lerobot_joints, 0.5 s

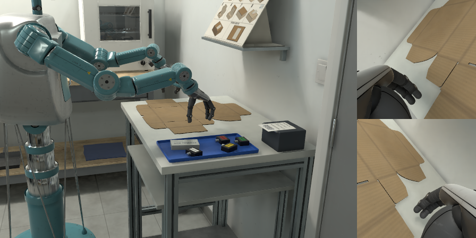R joints 58 20 -24 54 40 -67 -13, 662 -263 972, -2 0 -100, 94 33 -2, 74, tips 15 2 125, 21 91 126, 4 92 125. L joints 57 21 -35 67 35 -72 11, 638 215 974, -7 2 -100, -98 19 7, 49, tips 15 -15 124, 21 -79 126, 4 -79 125. Torso joints 383. Base. Camera 245 -1696 1442, 21 93 -30, 98 -22 1
{"right_j1.pos": 58.1, "right_j2.pos": 19.6, "right_j3.pos": -24.3, "right_j4.pos": 54.4, "right_j5.pos": 39.6, "right_j6.pos": -66.8, "right_j7.pos": -13.1, "right_grip.pos": 77, "right_thumb_x.pos": 15.2, "right_thumb_y.pos": 2.3, "right_thumb_z.pos": 124.7, "right_index_x.pos": 21.1, "right_index_y.pos": 91.3, "right_index_z.pos": 125.6, "right_middle_x.pos": 4.2, "right_middle_y.pos": 91.6, "right_middle_z.pos": 125.3, "left_j1.pos": 56.7, "left_j2.pos": 20.5, "left_j3.pos": -35.3, "left_j4.pos": 66.6, "left_j5.pos": 34.5, "left_j6.pos": -72.4, "left_j7.pos": 11.0, "left_grip.pos": 52, "left_thumb_x.pos": 15.1, "left_thumb_y.pos": -14.7, "left_thumb_z.pos": 124.4, "left_index_x.pos": 21.0, "left_index_y.pos": -79.0, "left_index_z.pos": 125.6, "left_middle_x.pos": 4.3, "left_middle_y.pos": -79.3, "left_middle_z.pos": 125.4, "t1.pos": 383.4, "forward.pos": 0.0, "left.pos": 0.0, "turn_left.pos": 0.0}

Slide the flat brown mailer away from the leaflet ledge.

{"right_j1.pos": 60.8, "right_j2.pos": 16.1, "right_j3.pos": -25.6, "right_j4.pos": 42.0, "right_j5.pos": 39.1, "right_j6.pos": -62.3, "right_j7.pos": -17.2, "right_grip.pos": 78, "right_thumb_x.pos": 15.4, "right_thumb_y.pos": 1.6, "right_thumb_z.pos": 124.6, "right_index_x.pos": 21.1, "right_index_y.pos": 91.4, "right_index_z.pos": 125.6, "right_middle_x.pos": 4.1, "right_middle_y.pos": 91.4, "right_middle_z.pos": 125.3, "left_j1.pos": 58.0, "left_j2.pos": 17.0, "left_j3.pos": -36.3, "left_j4.pos": 55.3, "left_j5.pos": 34.9, "left_j6.pos": -68.6, "left_j7.pos": 7.1, "left_grip.pos": 51, "left_thumb_x.pos": 15.3, "left_thumb_y.pos": -14.9, "left_thumb_z.pos": 124.4, "left_index_x.pos": 21.0, "left_index_y.pos": -79.1, "left_index_z.pos": 125.6, "left_middle_x.pos": 4.2, "left_middle_y.pos": -79.1, "left_middle_z.pos": 125.3, "t1.pos": 383.4, "forward.pos": 0.2, "left.pos": -0.2, "turn_left.pos": 0.0}
